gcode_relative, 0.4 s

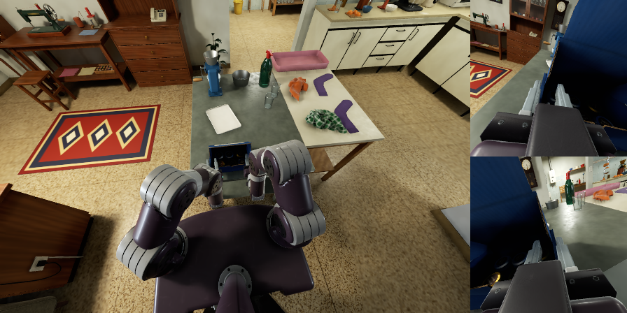R 464 -178 100, 100 -8 -6, -8 -100 -6, 32. L 466 40 103, 100 0 -5, 0 -100 6, 32. Base. Camera 11 -13 859, 52 -9 -85, -17 -99 0

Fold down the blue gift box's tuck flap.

T1 G91 G1 X-34.4 Y-29.6 Z23.8 A-6.8 B2.4 C7.1 S34.7
T2 G91 G1 X-10.0 Y29.2 Z5.3 A2.7 B3.5 C-4.9 S24.6
